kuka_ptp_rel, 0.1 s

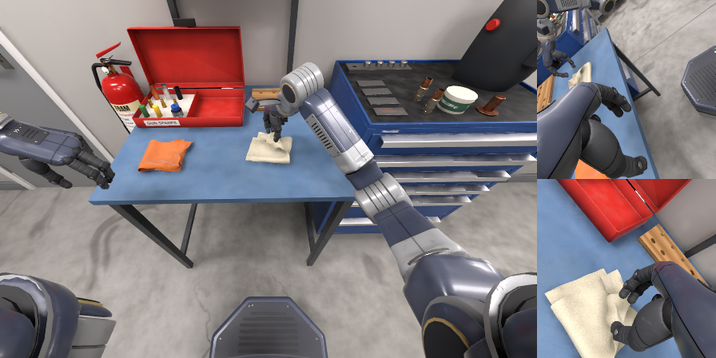R joints 6 65 -42 75 32 -88 21, 611 -15 928, 0 -1 -100, 94 34 0, 33, tips 16 24 124, 23 72 125, 7 73 125, -10 40 65, -22 39 58. L joints 86 91 -69 83 127 -105 -76, 363 392 1000, 0 0 -100, -8 100 0, 65, tips 15 -7 124, 24 -86 125, 7 -87 125, -10 -41 66, -21 -39 59. Torso joints 484. Base. Head 0 52. Camera 108 2 1339, 61 0 -79, 0 -100 0

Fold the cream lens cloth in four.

R: PTP_REL {A1 0.34, A2 0.40, A3 0.54, A4 -1.73, A5 2.55, A6 1.08, A7 -4.57}
R: GRIP(41.6)
L: GRIP(64.5)
